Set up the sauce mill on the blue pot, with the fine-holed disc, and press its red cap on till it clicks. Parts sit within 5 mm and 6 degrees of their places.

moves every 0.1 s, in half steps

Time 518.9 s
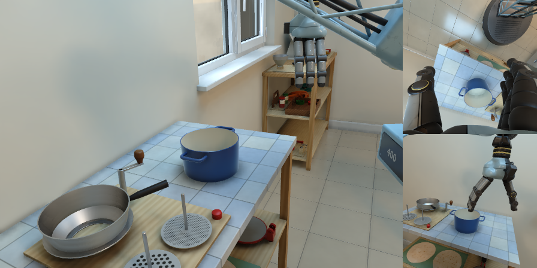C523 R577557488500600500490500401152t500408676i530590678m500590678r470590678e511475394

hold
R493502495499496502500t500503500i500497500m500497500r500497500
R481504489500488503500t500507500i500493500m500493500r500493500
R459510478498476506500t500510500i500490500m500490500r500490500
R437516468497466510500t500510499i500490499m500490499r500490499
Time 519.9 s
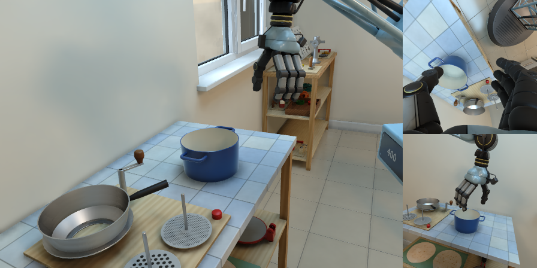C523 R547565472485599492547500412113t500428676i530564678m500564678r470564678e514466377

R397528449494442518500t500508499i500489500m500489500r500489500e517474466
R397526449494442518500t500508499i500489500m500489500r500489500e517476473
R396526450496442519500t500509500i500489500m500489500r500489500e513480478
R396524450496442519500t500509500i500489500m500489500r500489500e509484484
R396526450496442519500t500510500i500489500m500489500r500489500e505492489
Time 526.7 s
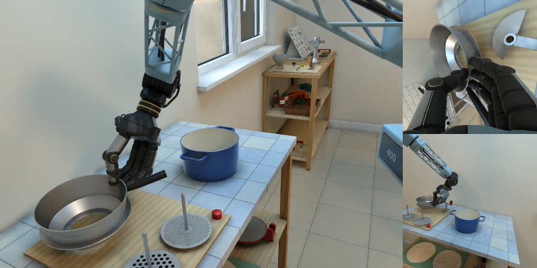C523 R444599417458577452551564558000t500488675i530507676m500511677r470508677e507475365

R523460523496500502500
R531448532e516474519
R539432545496498502500
R548426554497498500500
R555424561
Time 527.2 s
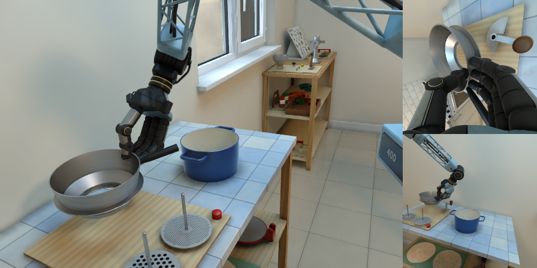C523 R453584427458576451551565557000t500487675i530507676m500511677r470507677e512467370

R560428567497498500500e527468539
R563438570494498501500e521476542
R567446575
R571458580
R574466582497498500500e515494562
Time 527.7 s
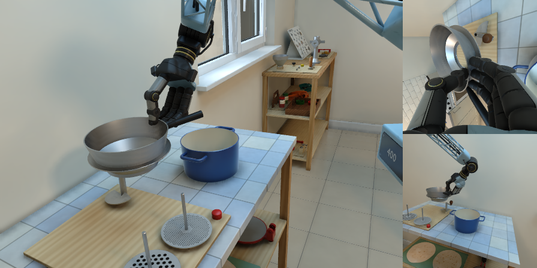C523 R470570446458576450550565557000t500487675i530507676m500511677r470508677e519460381

R574480582e509506563
R574488582494498501500
R577496584
R577498584e510516576
R577504582497498500500
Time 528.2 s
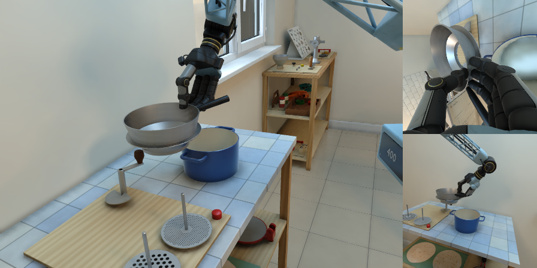C523 R489568467459575448550566556000t500487675i530507676m500511677r470508677e521463399

R575506581
R576508583e515528579
R577510584497500500500
R574514579
R570516577
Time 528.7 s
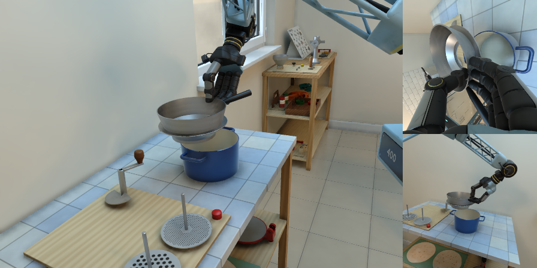C523 R508572487460575447550566556000t500487675i530507676m500511677r470508677e525470418

R563514567496500502500e538514574
R551512553e541506563
R535508537e529504542
R523506523e514508525
R509502511e506504509
